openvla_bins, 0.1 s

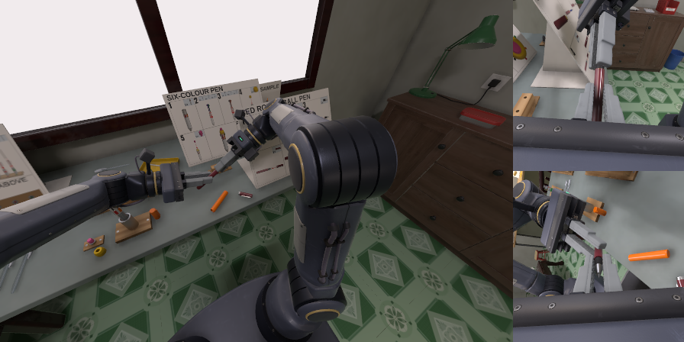R -106 -11 510, -75 65 16, 25 5 97, 11. L -147 20 513, 87 -10 48, 42 65 -64, 12. Base. Camera 527, 0 -70 -71

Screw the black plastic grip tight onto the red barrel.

128 128 128 121 134 129 60 128 128 128 128 128 128 0 128 128 128
